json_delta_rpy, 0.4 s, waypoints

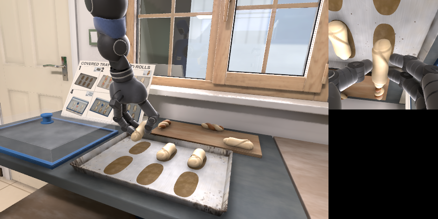R 416 -825 73, 28 -31 -91, 64 76 -6, 27, tips 0 -30 176, 15 20 177, -15 18 177. Base. Camera -160 -711 281, 92 -31 -24, -31 -95 5

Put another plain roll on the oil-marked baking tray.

{"arm": {"position": {"x": 0.6, "y": -2.0, "z": -1.6}, "rotation": {"roll": 0.1, "pitch": 0.0, "yaw": -0.1}, "grip": 0.08, "thumb": {"thumb_x": 0.0, "thumb_y": 5.3, "thumb_z": -1.2}, "index": {"index_x": 0.0, "index_y": -3.2, "index_z": -1.0}, "middle": {"middle_x": 0.0, "middle_y": -3.8, "middle_z": -1.2}}}
